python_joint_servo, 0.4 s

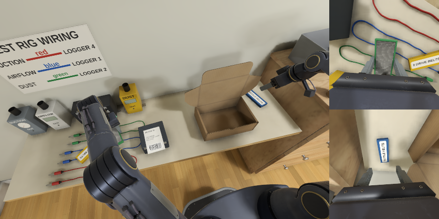R joints 11 10 -6 97 -7 42 -25, 507 -366 128, 46 6 -88, -12 99 0, 69. L joints 11 42 -9 56 -13 76 -3, 578 406 50, 0 -1 -100, -20 98 -1, 53. Torso joints 379. Base. Camera 160 212 692, 58 -11 -81, -31 -94 -10
right.servo_j([0.186, 0.168, -0.113, 1.690, -0.128, 0.741, -0.431])
right.gripper.move(0.069)
left.servo_j([0.199, 0.740, -0.152, 0.978, -0.229, 1.331, -0.059])
left.gripper.move(0.053)
torso.move(0.379)
base.move(0.000, 0.000, 0.000)

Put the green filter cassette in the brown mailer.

left.servo_j([0.084, 0.599, -0.091, 1.123, -0.294, 1.369, -0.224])
left.gripper.move(0.044)
